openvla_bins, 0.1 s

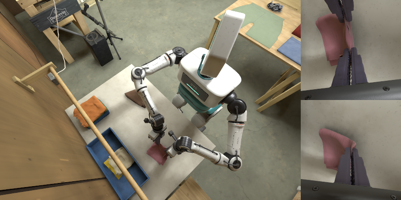R 50 293 1065, 3 69 72, 67 -55 50, 3. L 112 343 1037, -28 43 86, 67 -55 50, 4. Base. Camera 1152, -4 -42 -91

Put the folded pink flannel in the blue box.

127 128 125 125 127 130 2 127 128 125 125 127 129 4 128 128 128
